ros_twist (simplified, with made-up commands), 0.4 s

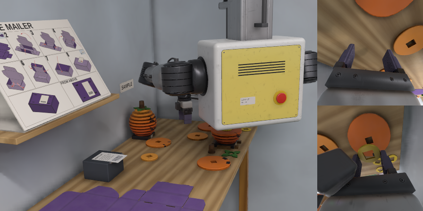R 636 -107 95, 0 0 -100, 74 -67 0, 51. L 641 44 63, 0 0 -100, -100 -3 0, 74. Base. Camera -1103 532 592, 95 -19 -24, -21 -98 -5

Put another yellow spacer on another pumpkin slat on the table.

right_twist: {linear: {x: 0.000, y: 0.001, z: -0.035}, angular: {x: 0.00, y: 0.00, z: 0.00}}
right_gripper: {position: 0.047}
left_twist: {linear: {x: 0.000, y: 0.000, z: 0.000}, angular: {x: 0.00, y: 0.00, z: 0.00}}
left_gripper: {position: 0.074}
cmd_vel: {linear: {x: 0.000, y: 0.000}, angular: {z: 0.000}}
